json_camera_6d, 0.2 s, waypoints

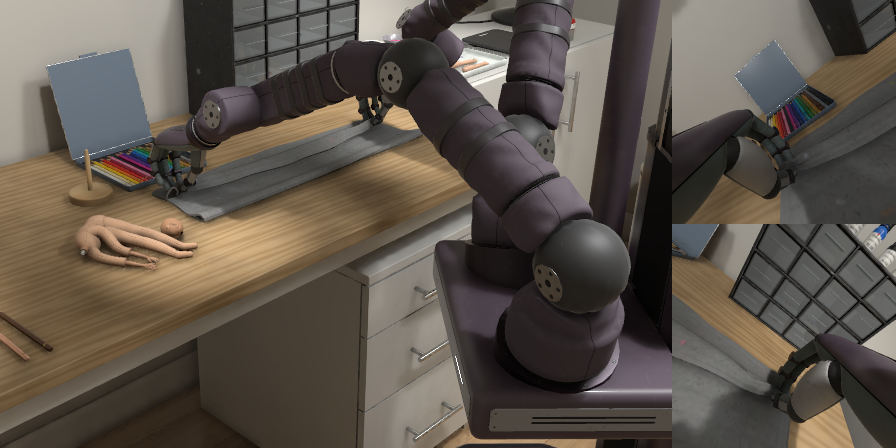R 80 -233 2052, -20 79 58, -70 -53 48, 1, tips 16 36 139, 21 53 141, 4 52 141, -12 46 136, -27 48 121. L -283 -72 1711, -20 78 59, 69 54 -48, 1, tips 17 -37 138, 21 -54 140, 4 -53 140, -12 -48 136, -27 -51 121. Camera 1469, 2 -90 -44
{"right": {"position": [0.080, -0.233, 2.052], "rotation": [-0.688, 0.306, -0.658, -0.696, -0.535, 0.479], "gripper": 0.001, "thumb": [0.016, 0.036, 0.139], "index": [0.021, 0.053, 0.141], "middle": [0.004, 0.052, 0.141], "ring": [-0.012, 0.046, 0.136], "little": [-0.027, 0.048, 0.121]}, "left": {"position": [-0.283, -0.072, 1.711], "rotation": [0.690, -0.310, 0.654, 0.695, 0.537, -0.479], "gripper": 0.001, "thumb": [0.017, -0.037, 0.138], "index": [0.021, -0.054, 0.140], "middle": [0.004, -0.053, 0.140], "ring": [-0.012, -0.048, 0.136], "little": [-0.027, -0.051, 0.121]}}

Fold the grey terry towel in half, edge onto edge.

{"right": {"position": [0.068, -0.239, 2.063], "rotation": [-0.688, 0.306, -0.658, -0.696, -0.535, 0.479], "gripper": 0.030, "thumb": [0.015, 0.018, 0.140], "index": [0.021, 0.066, 0.140], "middle": [0.004, 0.066, 0.140], "ring": [-0.012, 0.063, 0.136], "little": [-0.027, 0.064, 0.121]}, "left": {"position": [-0.294, -0.078, 1.721], "rotation": [0.690, -0.309, 0.654, 0.694, 0.537, -0.479], "gripper": 0.031, "thumb": [0.015, -0.018, 0.140], "index": [0.021, -0.066, 0.141], "middle": [0.004, -0.066, 0.140], "ring": [-0.012, -0.063, 0.135], "little": [-0.027, -0.069, 0.121]}}
